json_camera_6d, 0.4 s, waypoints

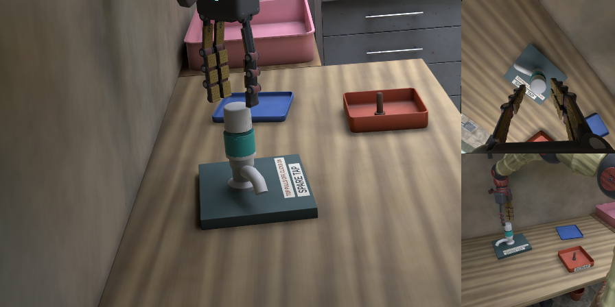R 7 -100 1183, 8 92 39, -72 -21 66, 58. Camera 559, -9 -92 -39
{"arm": {"position": [0.007, -0.100, 1.183], "rotation": [-0.688, 0.331, -0.646, -0.722, -0.213, 0.659], "gripper": 0.058}}

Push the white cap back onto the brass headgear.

{"arm": {"position": [0.009, -0.080, 1.192], "rotation": [-0.687, 0.332, -0.646, -0.722, -0.213, 0.659], "gripper": 0.058}}
